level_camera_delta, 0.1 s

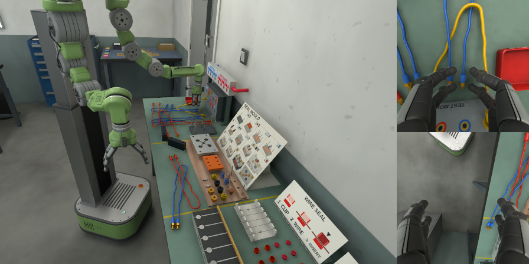R -241 568 678, 0 100 0, 93 0 36, 126, tips 18 -74 147, 18 74 147, -18 74 147, -18 -74 147. L 23 706 1540, -4 100 0, -10 0 99, 23, tips 19 19 146, 18 -20 147, -18 -19 147, -18 19 147. Base. Camera 756, 3 52 85, 100 -6 0

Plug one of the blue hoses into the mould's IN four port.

R500500500 L499507502500502500501t500501500i500500500m500500500r500501500
